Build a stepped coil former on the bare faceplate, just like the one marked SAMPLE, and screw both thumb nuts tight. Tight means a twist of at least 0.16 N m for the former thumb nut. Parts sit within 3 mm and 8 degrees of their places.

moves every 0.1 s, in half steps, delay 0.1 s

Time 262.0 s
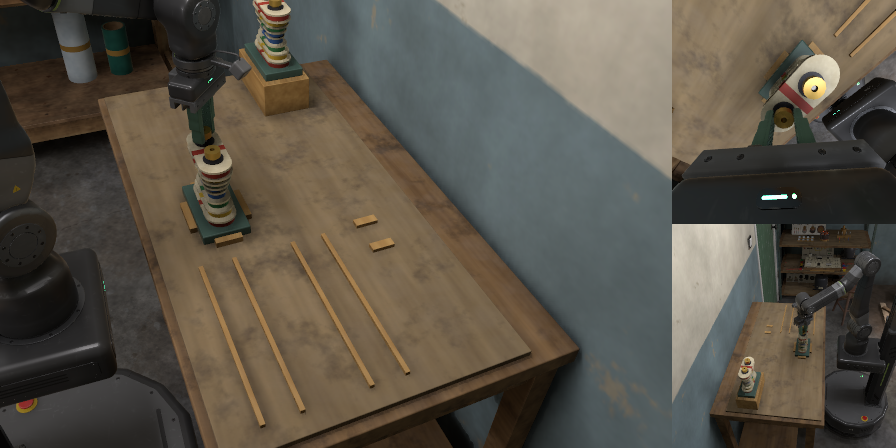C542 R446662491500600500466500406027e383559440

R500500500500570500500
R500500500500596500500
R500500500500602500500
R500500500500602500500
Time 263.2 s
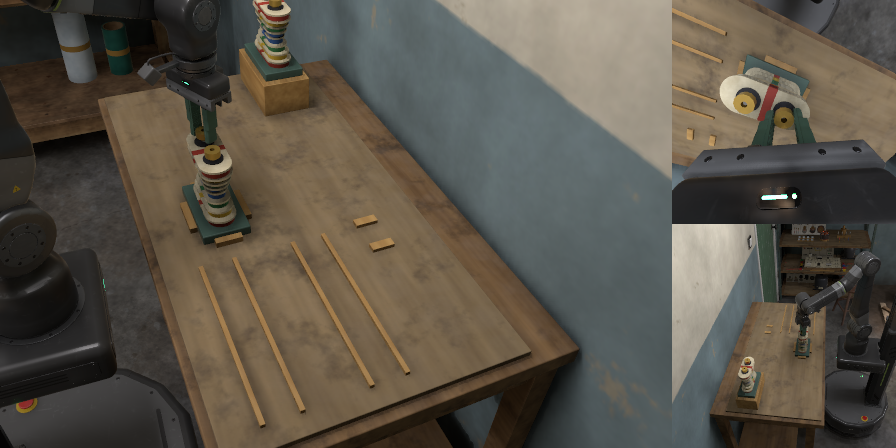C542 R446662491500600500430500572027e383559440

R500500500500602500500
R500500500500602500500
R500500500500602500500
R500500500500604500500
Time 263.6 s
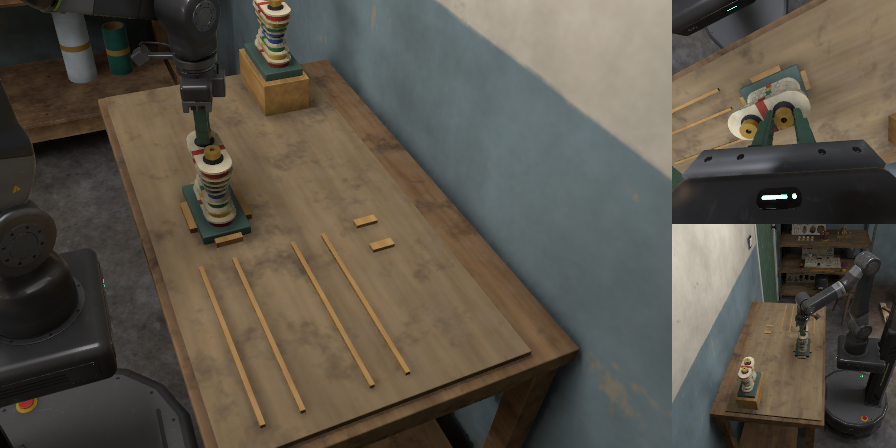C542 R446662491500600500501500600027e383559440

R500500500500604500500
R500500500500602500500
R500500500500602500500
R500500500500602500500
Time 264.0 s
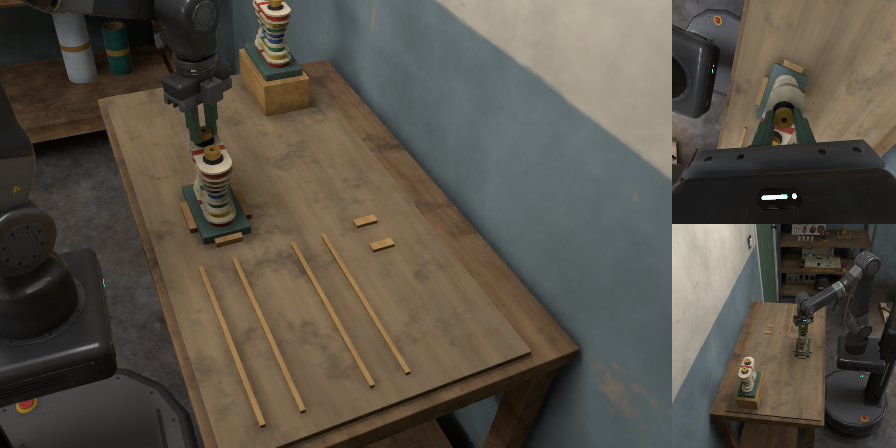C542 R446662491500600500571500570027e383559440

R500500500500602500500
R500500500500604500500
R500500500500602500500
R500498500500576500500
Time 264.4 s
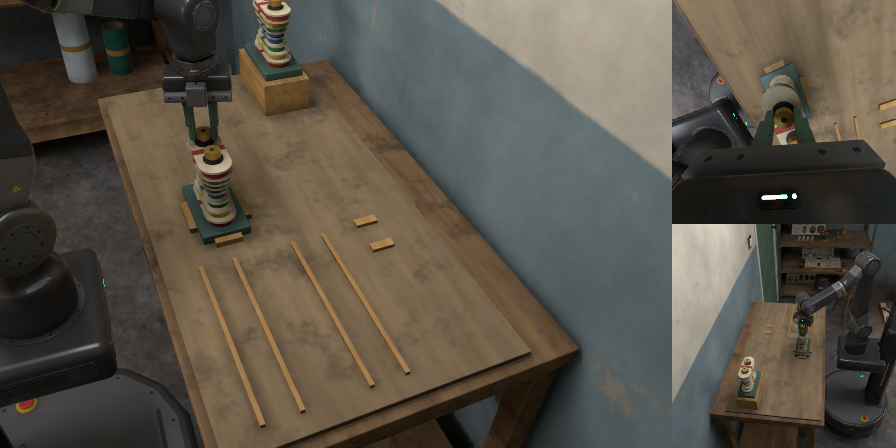C542 R446663491500600500600500499027e383559440

R500498500500534500500
hold
hold
R500498500500500500510
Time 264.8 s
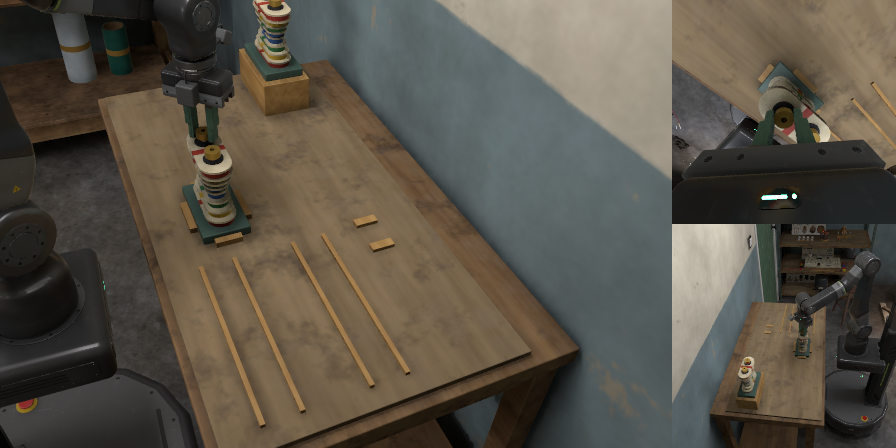C542 R446663491500600500594500465027e383559440

hold
hold
hold
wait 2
R498500499500490500500
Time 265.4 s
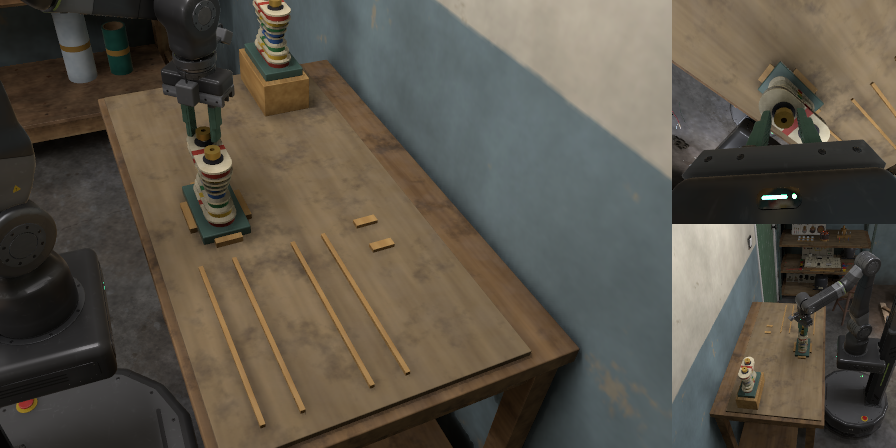C542 R446662491500600500594500465037e383559440

R498500499500452500500
R500500500500414500500
R501500498500400500500
R500500497500398500500
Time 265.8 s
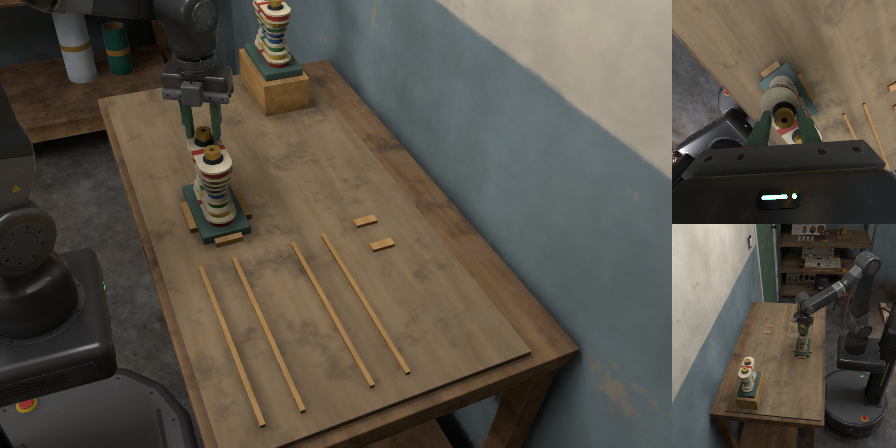C542 R446662491500600500600500500037e383559440

R498500499500398500500
R500500500500398500500
R500500500500398500500
R500498500500398500500
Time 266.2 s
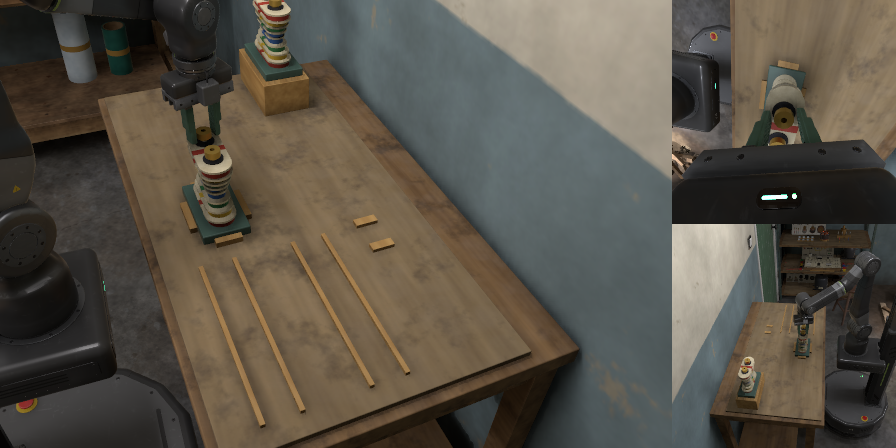C542 R446663491500600500571500570037e383559440

R498498499500398500500
R500500497500396500500
R501500498500396500500
R500500500500398500500
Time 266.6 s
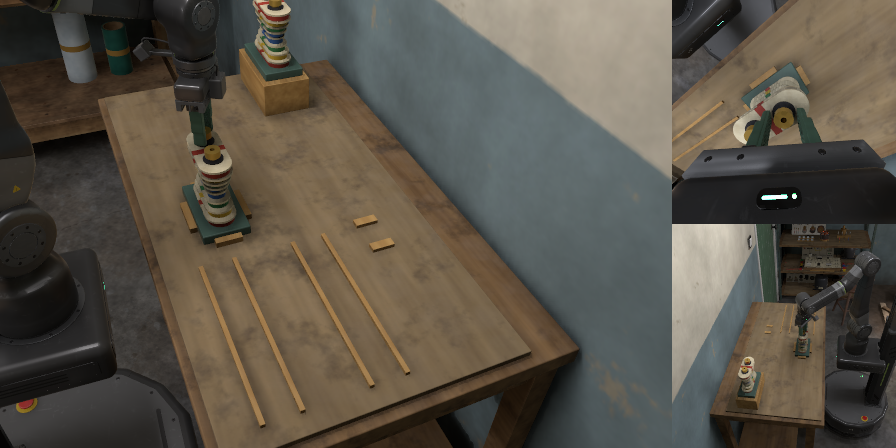C542 R446662491500600500500500600037e383559440

R498500499500398500500
R498500499500398500500
R500498500500398500500
R500498500498398499500
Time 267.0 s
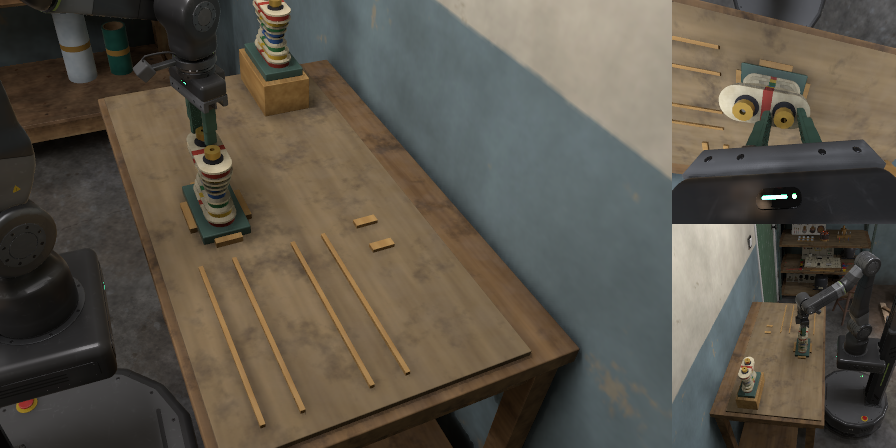C542 R446663491500600500430500571037e383559440

R501500498498398499500
R500500497500398500500
R500500500500398500500
R500500500500396500500
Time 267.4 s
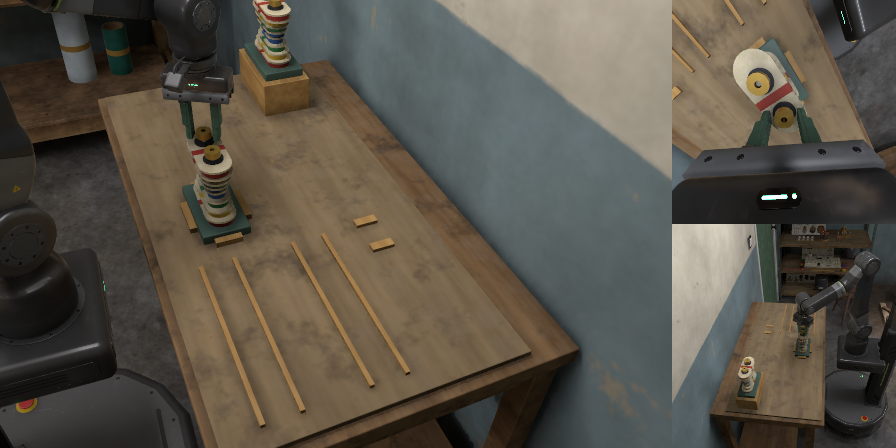C542 R446662491500600500401500511037e383559440

R500500500500396500500
R498498499500398500500
R498498499500398500500
R501500498500408500500
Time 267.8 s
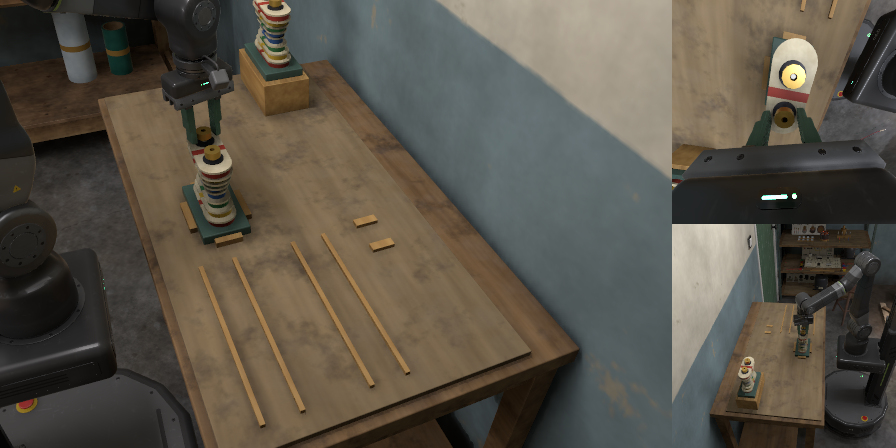C542 R446662491500600500429500430037e383559440

R501500498500446500500
R500500500500482500500
hold
R498500499500500500486
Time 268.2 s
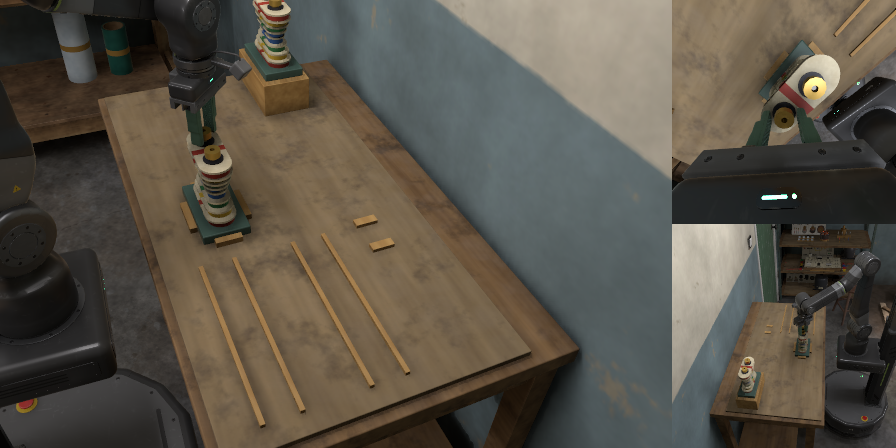C542 R446662491500600500465500406037e383559440

hold
hold
hold
hold
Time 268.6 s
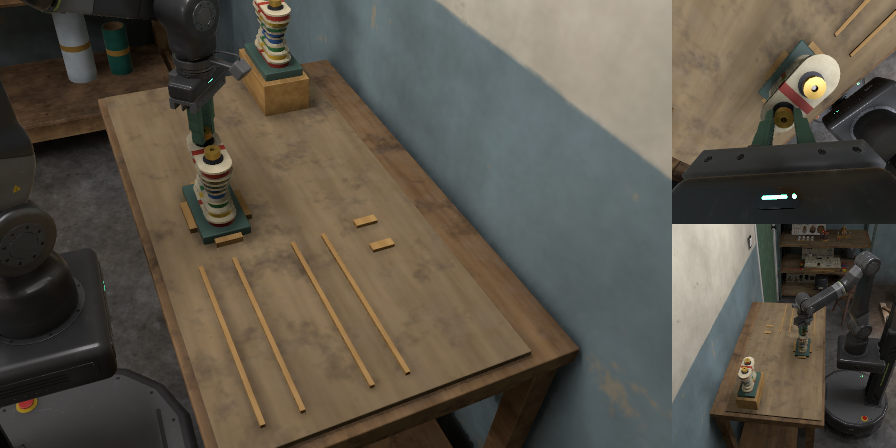C542 R446663491500600500466500406027e383559440

hold
R500498500500510500500
R500498500500548500500
R500498500500586500500
R500498500500600500500
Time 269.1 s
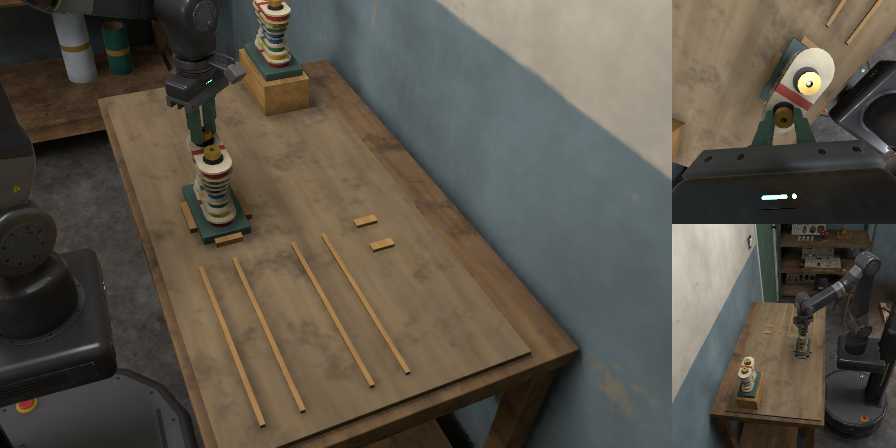C542 R446663491500600500443500418027e383559440

R500498500500602500500
R500498500500602500500
R500498500500602500500
R500498500500604500500
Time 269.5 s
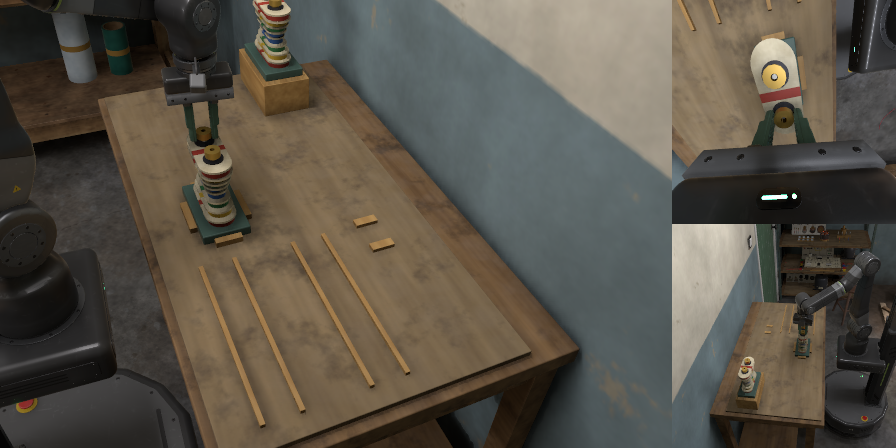C542 R446663491500600500402500481027e384559440

R500498500500604500500
R500498500500602500500
R500498500500602500500
R500498500500602500500
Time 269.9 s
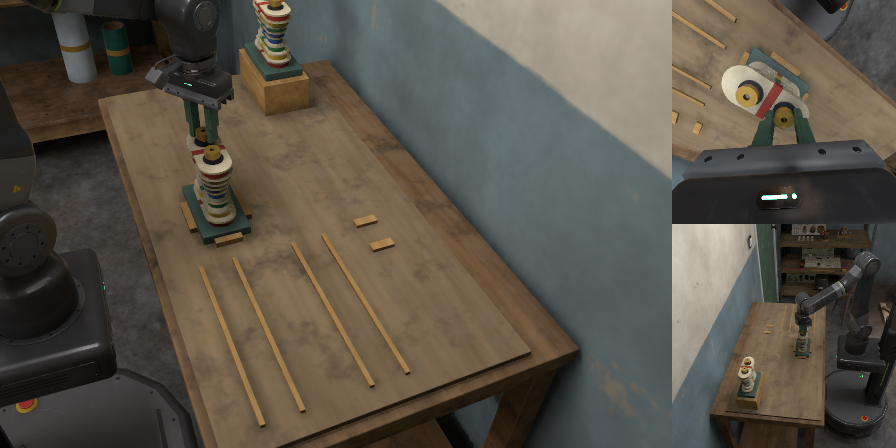C542 R446663491500600500417500556027e384559440

R500498500500602500500
R500498500500602500500
R500498500500602500500
R500498500500604500500
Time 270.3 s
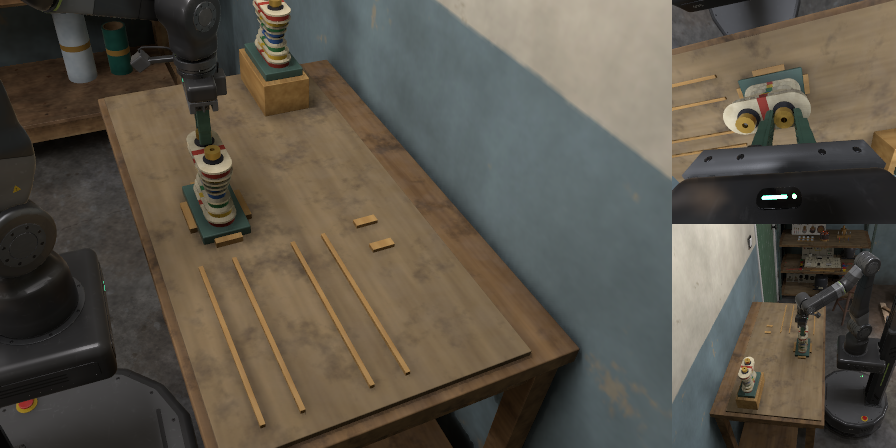C542 R446663491500600500481500598027e384559440

R500498500500604500500
R500498500500602500500
R500498500500602500500
R500498500500602500500
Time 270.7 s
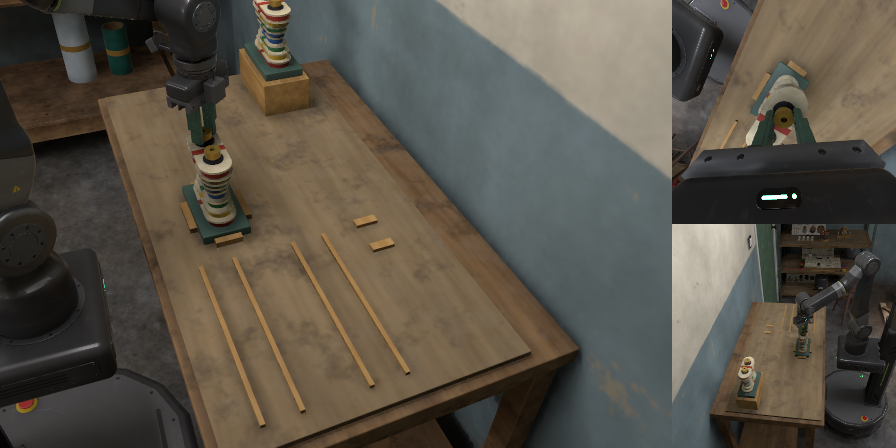C542 R446663491500600500556500583027e383559440

R500498500500602500500
R500498500500602500500
R500498500500602500500
R500498500500604500500
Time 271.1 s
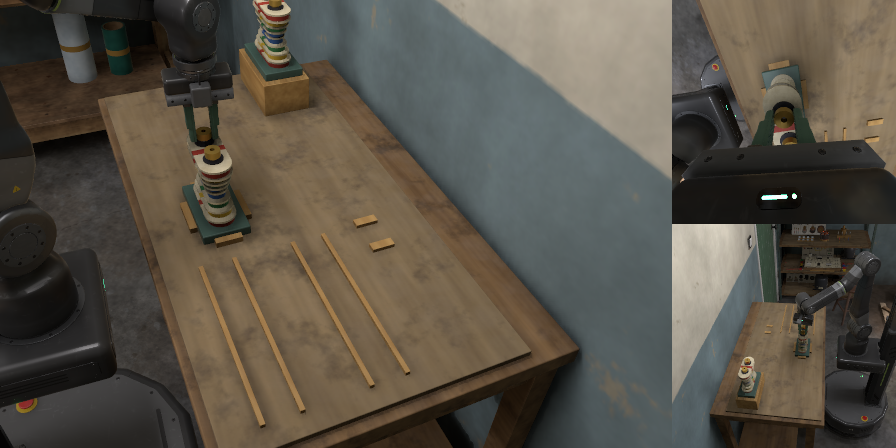C542 R446663491500600500596500529027e383559440

R500498500500594500500
R500498500500554500500
R500498500500518500500
hold
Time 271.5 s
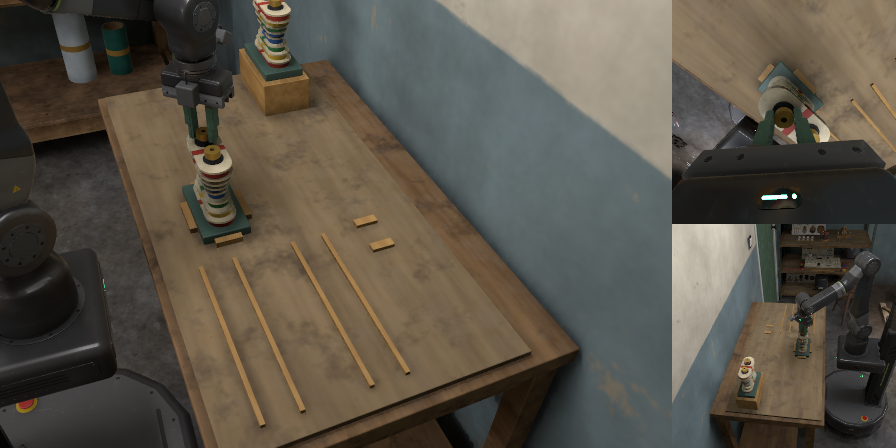C542 R446663491500600500594500466027e383559440

hold
R500498500500498500510
hold
hold
hold
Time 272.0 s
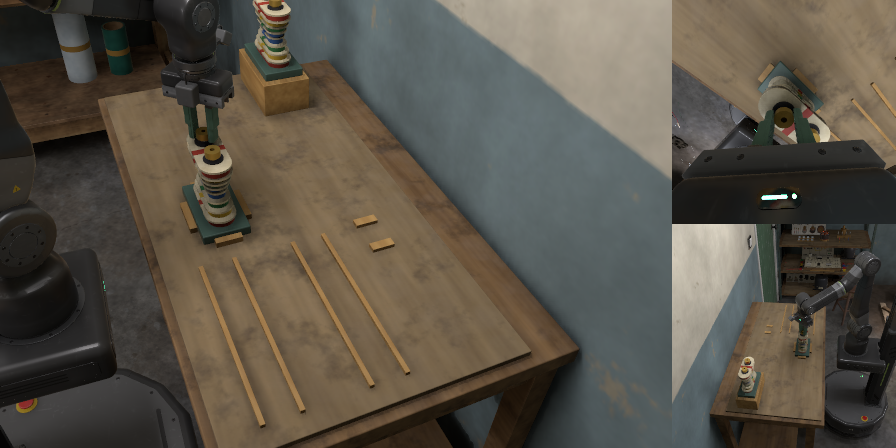C542 R446663491500600500594500466027e383559440

R500500500500490500500
R498500499500454500500
R498500499500416500500
R498500499500400500500
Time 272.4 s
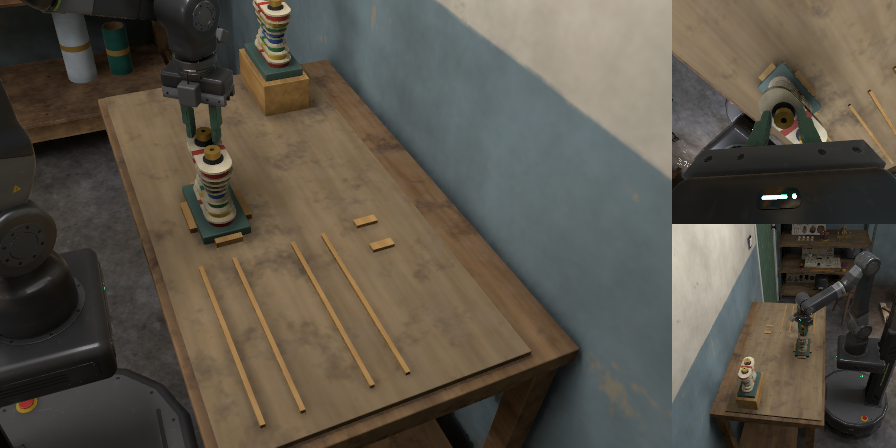C542 R446663491500600500598500481037e383559440

R500500500500398500500
R500500500500398500500
R501500498499398502500
R500500497499398502500
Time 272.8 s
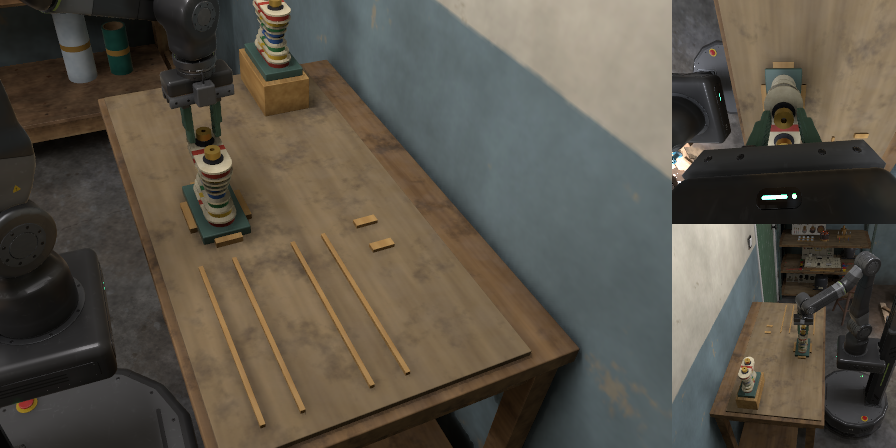C542 R446663491500600500588500547037e383559440

R498498499500396500500
R498498499500396500500
R500500500500398500500
R500500500500398500500
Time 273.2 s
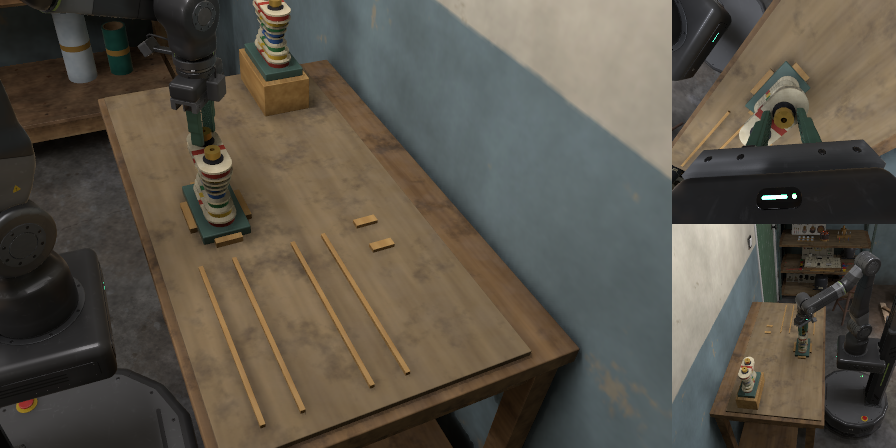C542 R446663491500600500520500598037e383559440

R501500498500398500500
R501500498500398500500
R500500500500398500500
R498498499500398500500
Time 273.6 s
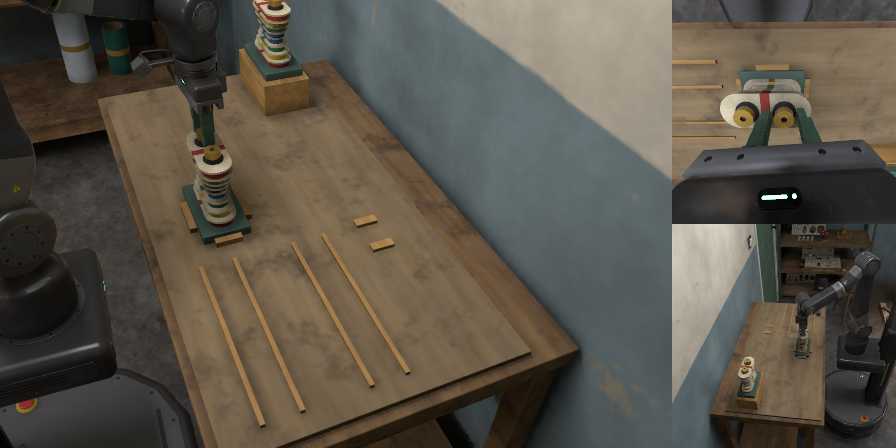C542 R446663491500600500445500583037e384559440

R498498499500398500500
R498500499500398500500
R500500500500398500500
R501500498500398500500
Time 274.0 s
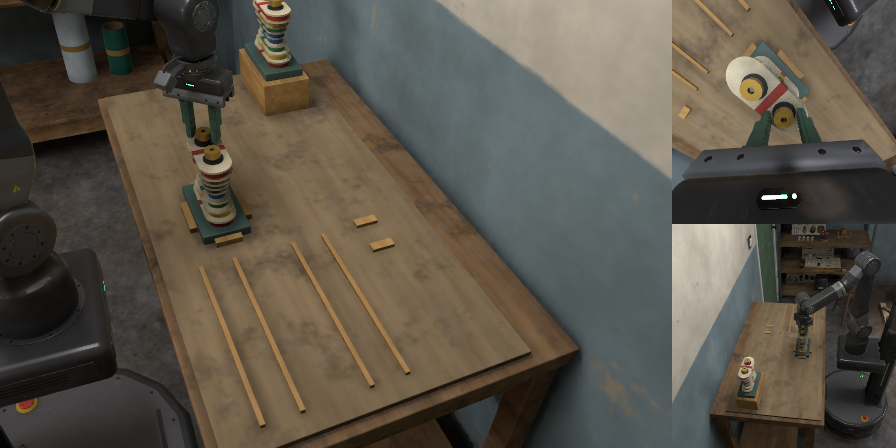C542 R446663491500600500402500520037e383559440

R501500498500398500500
R498498499500396500500
R498498499500396500500
R500500500500398500500
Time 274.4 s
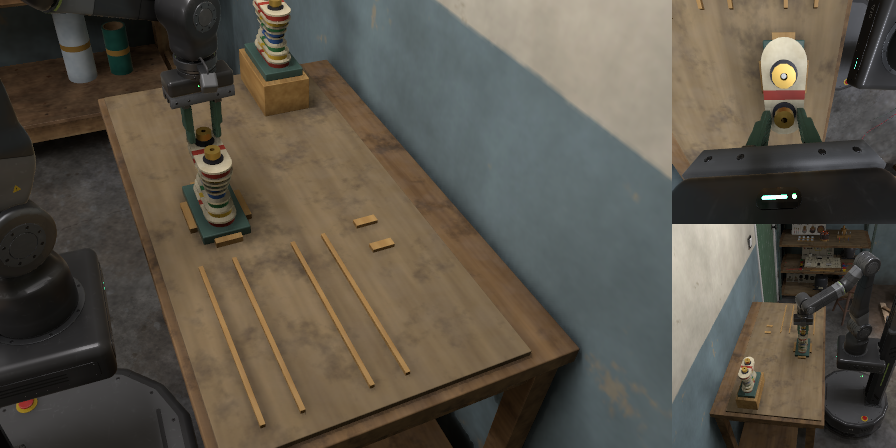C542 R446663491500600500416500445037e384559440

R500500500500408500500
R500500500500446500500
R501498498501482498500
hold
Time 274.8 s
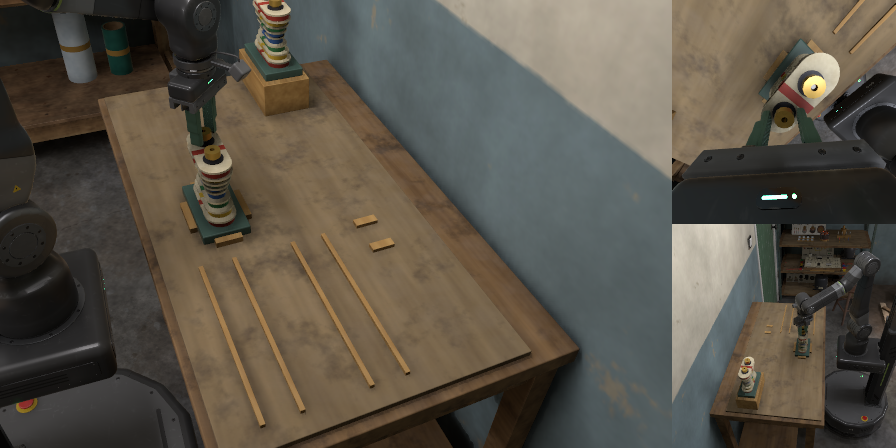C542 R446663491500600500464500407037e384559440

R498500499500500500486
hold
hold
hold
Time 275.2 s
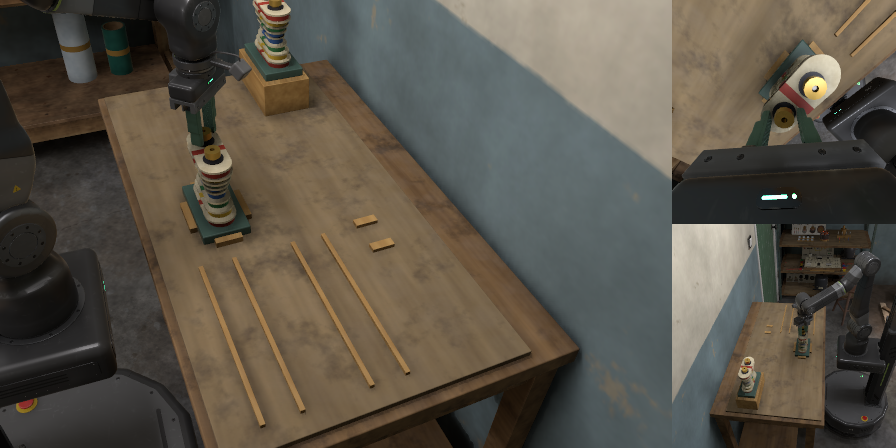C542 R446663491500600500466500406037e383559440

hold
hold
R500498500500510500500
R500498500500548500500
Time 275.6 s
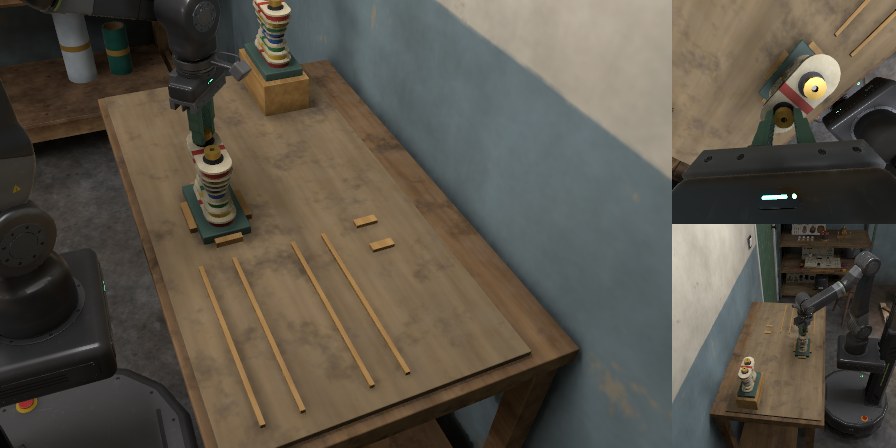C542 R446663491500600500465500406027e383559440

R500500500500586500500
R500500500500600500500
R500500500500602500500
R500500500500602500500
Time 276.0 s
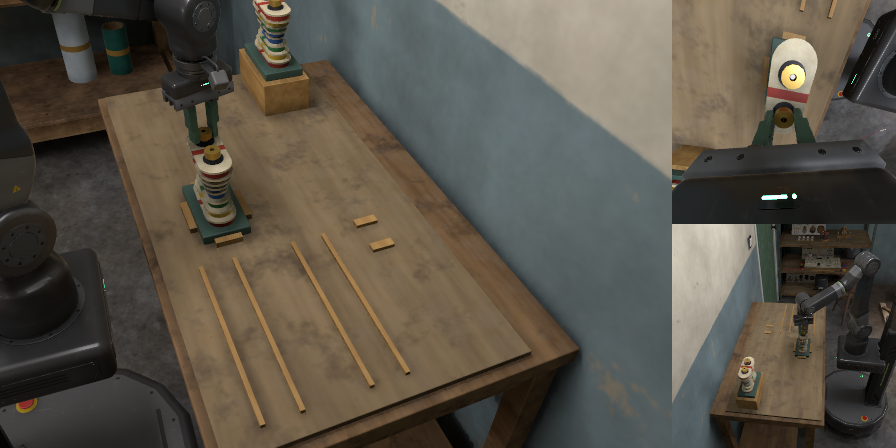C542 R446663491500600500416500445027e384559440

R500500500500602500500
R500500500500602500500
R500500500500604500500
R500500500500604500500
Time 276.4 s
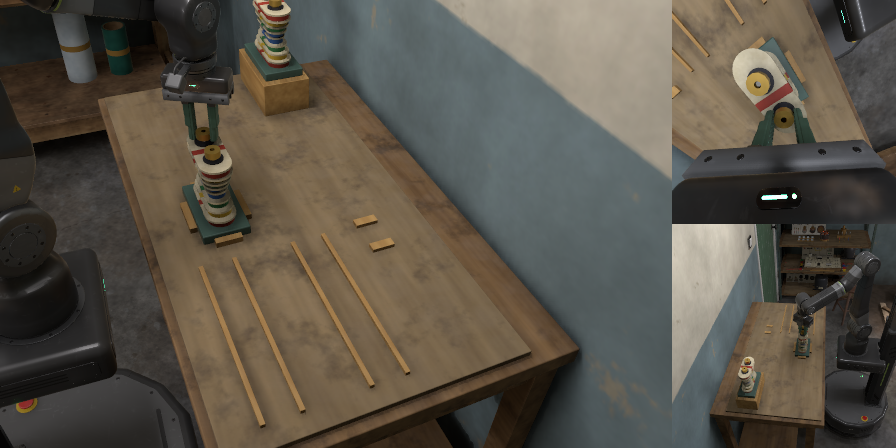C542 R446663491500600500402500520027e384559440

R500500500500602500500
R500500500500602500500
R500500500500602500500
R500500500500602500500
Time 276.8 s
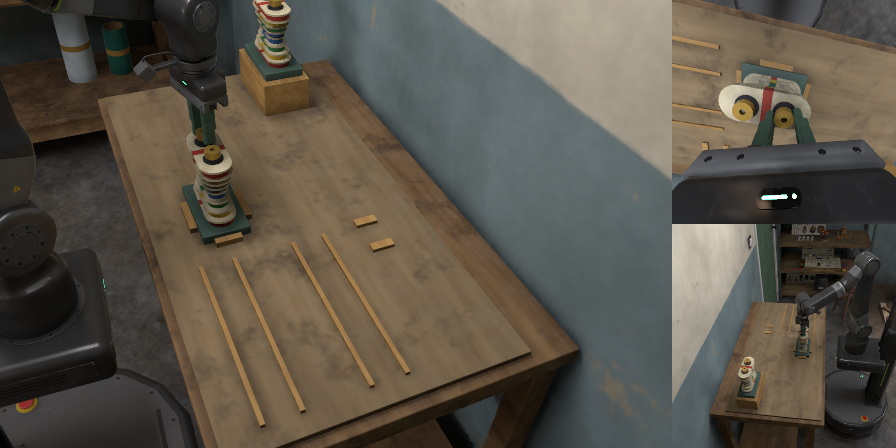C542 R446663491500600500445500583027e384559440

R500498500500602500500
R500498500500602500500
R500500500500602500500
R500500500500602500500
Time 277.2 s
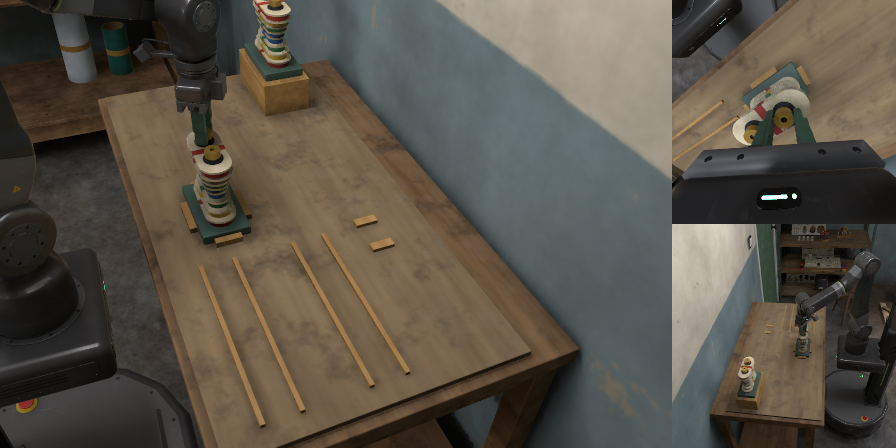C542 R446663491500600500520500598027e384559440

R500500500500604500500
R500500500500604500500
R500500500500602500500
R500500500500602500500
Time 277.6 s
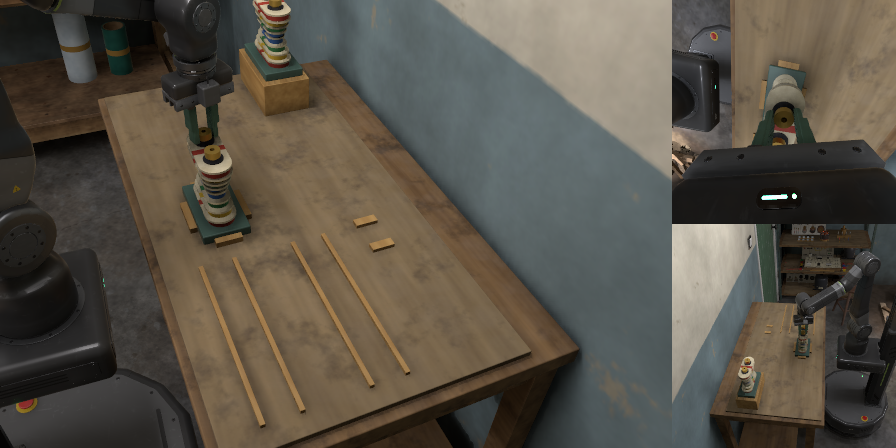C542 R446663491500600500583500555027e384559440

R500500500500602500500
R500500500500602500500
R500498500500592500500
R500498500500556500500
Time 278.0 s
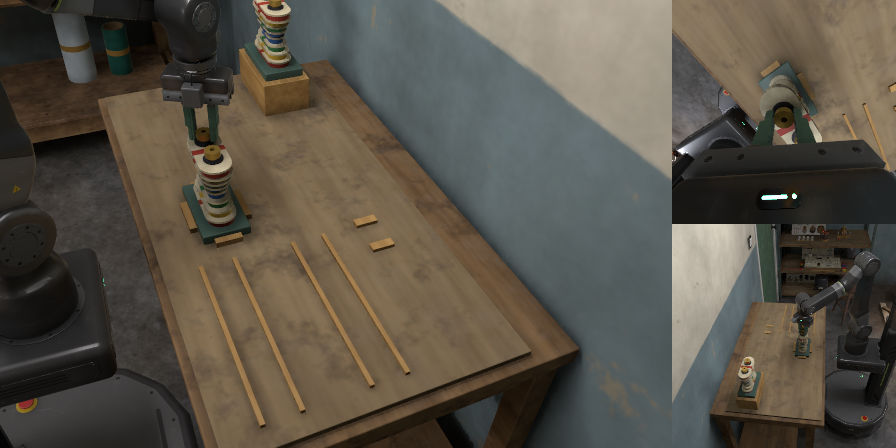C542 R446663491500600500598500482027e384559440

hold
hold
R500498500500500500510
hold
hold
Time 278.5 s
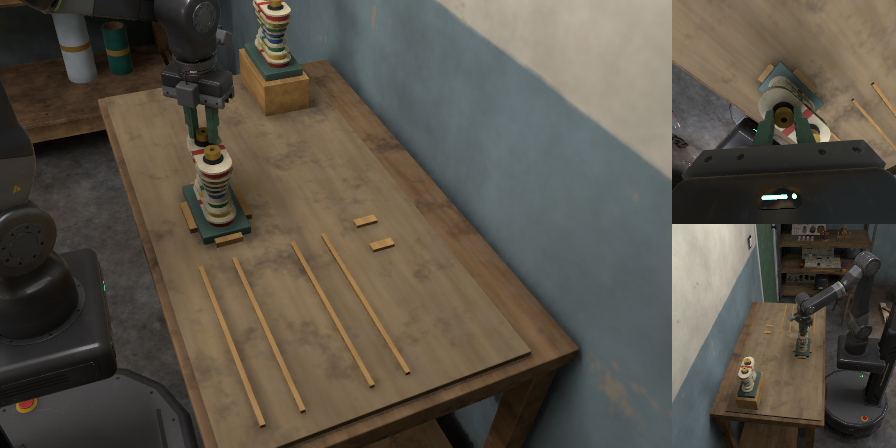C542 R446663491500600500594500466027e384559440

hold
hold
R498500499500472500500
R498500499500428500500
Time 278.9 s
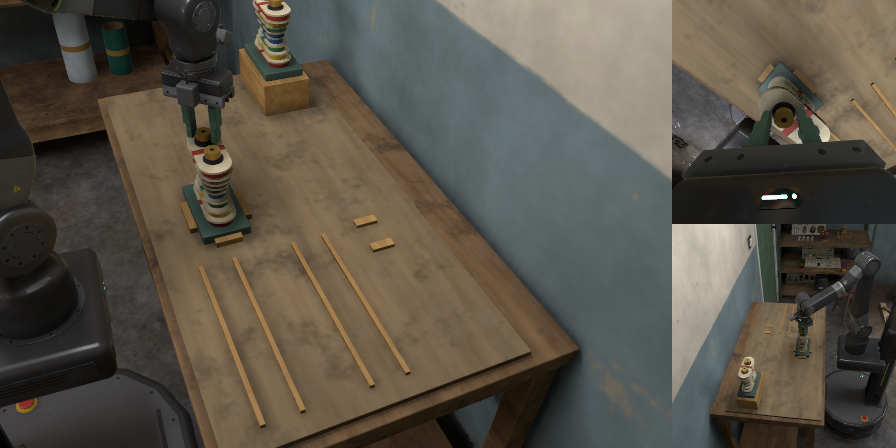C542 R446663491500600500595500469037e384559440

R500500500500402500500
R500500500500396500500
R501500498500394500500
R500500497500394500500
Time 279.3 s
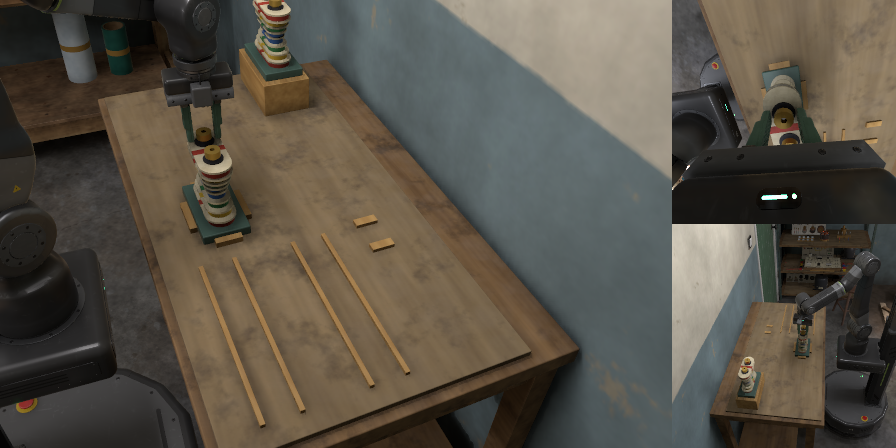C542 R446663491500600500595500531037e384559440

R498500499500396500500
R498500499500396500500
R500500500500394500500
R500498500500394500500
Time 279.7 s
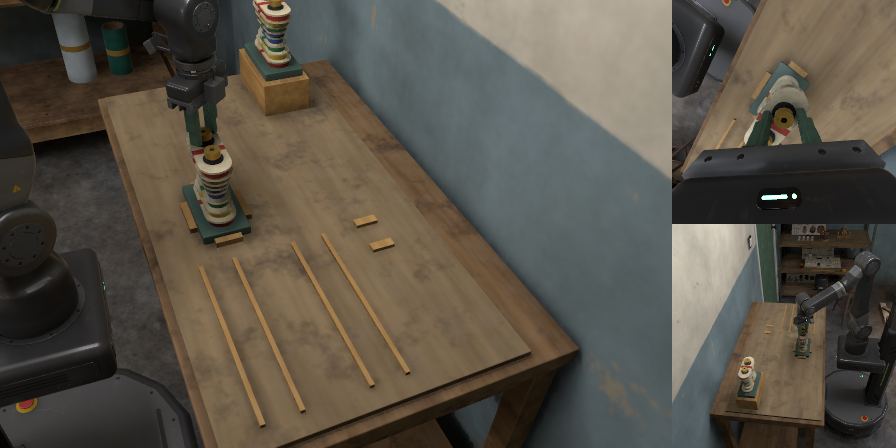C542 R446663491500600500544500590037e383559440

R500498500500396500500
R500500497500396500500
R500500497500394500500
R500500500500394500500
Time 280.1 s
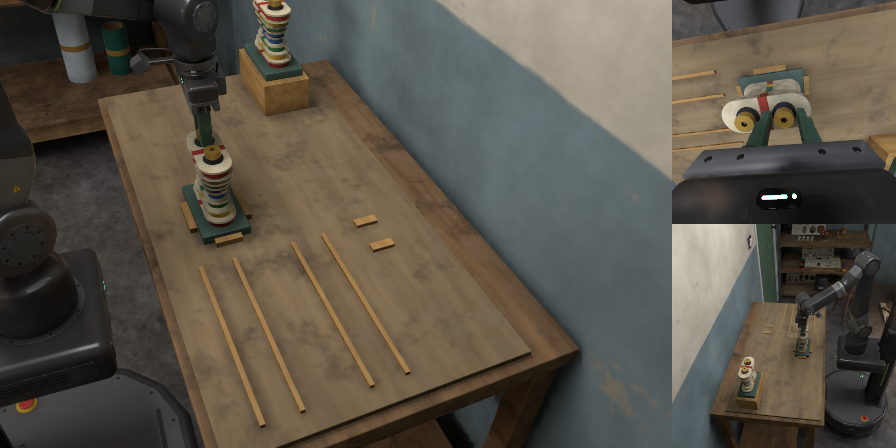C542 R446663491500600500456500590037e383559440

R500500500500394500500
R500500500500394500500
R500498500498396499500
R498498499498396499500
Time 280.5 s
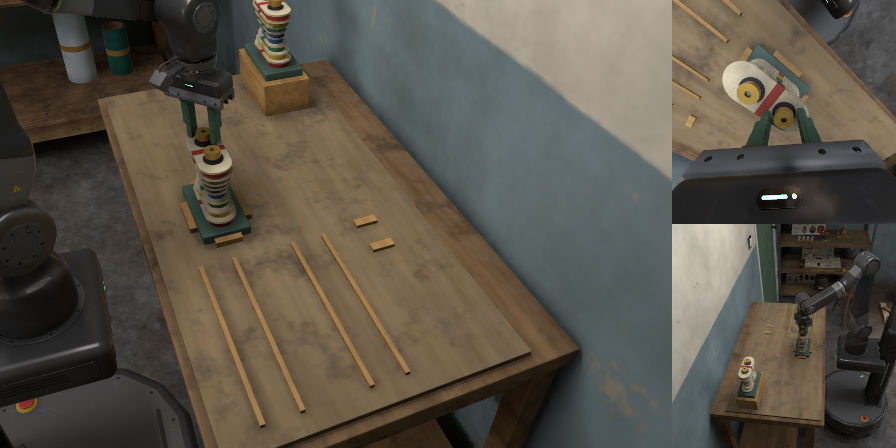C542 R446663491500600500405500530037e384559440

R498500499500394500500
R501500498500394500500
R501500498500396500500
R500500500500396500500
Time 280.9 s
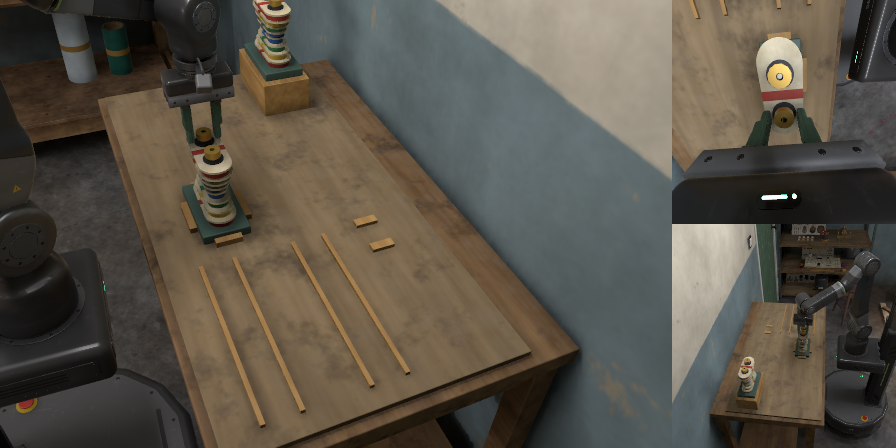C542 R446663491500600500412500452037e384559440

R498500499500394500500
R498498499500394500500
R500498500500396500500
R500500500500396500500
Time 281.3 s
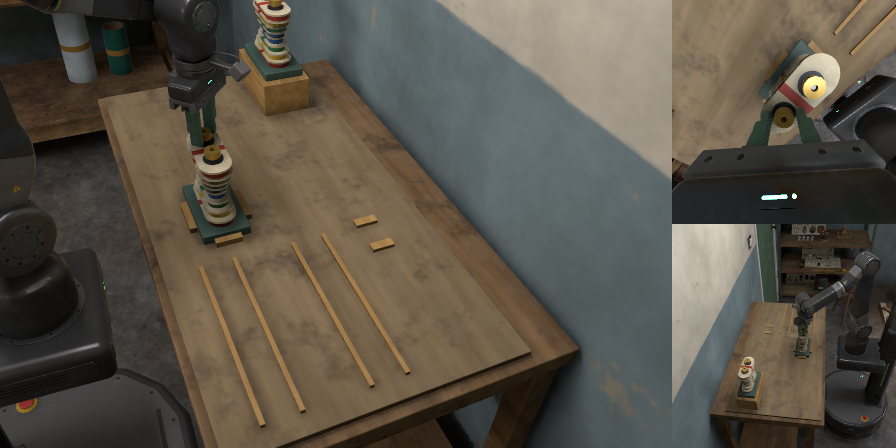C542 R446663491500600500473500404037e384559440

R501500498500422500500
R500500497500466500500
hold
R500498500500500500486
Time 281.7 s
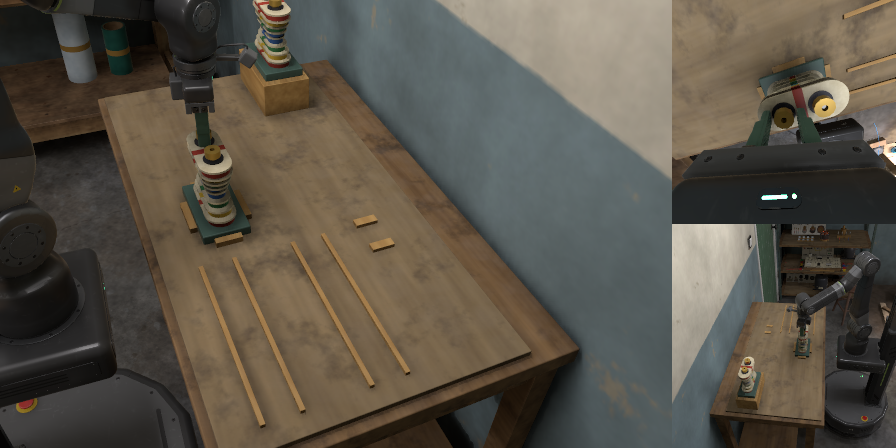C542 R446663491500600500518500402037e384559440

R500498500
hold
hold
hold
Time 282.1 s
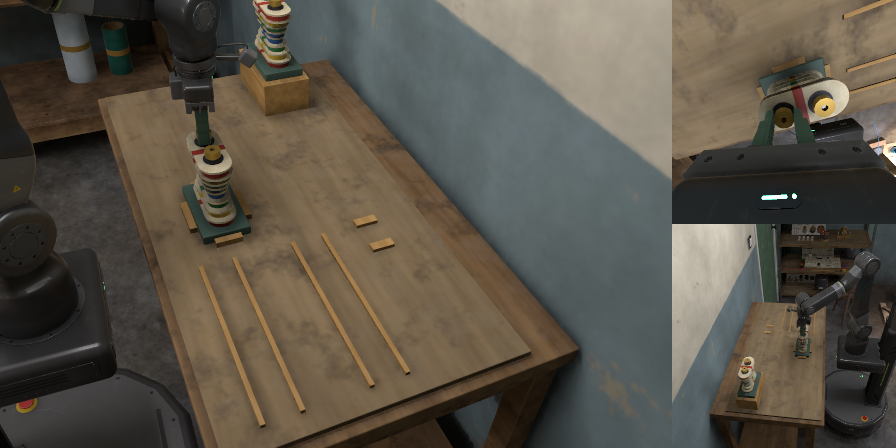C542 R446663491500600500518500402027e384559440

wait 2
R500500500500528500500
R500500500500572500500
R500500500500598500500
R500500500500604500500
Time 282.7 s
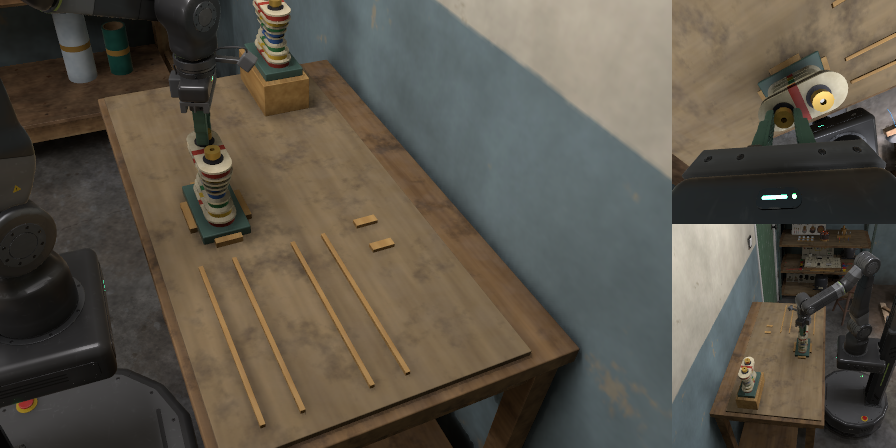C542 R446663491500600500492500400027e384559440

R500500500501604498500
R500500500501606498500
R500500500500606500500
R500500500500604500500
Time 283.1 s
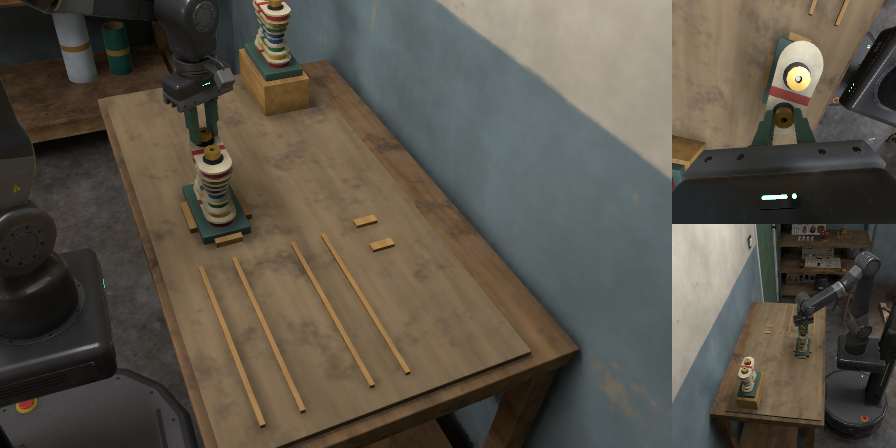C542 R446663491500600500423500436027e384559440

R500500500500604500500
R500500500500606500500
R500500500500606500500
R500500500500606500500
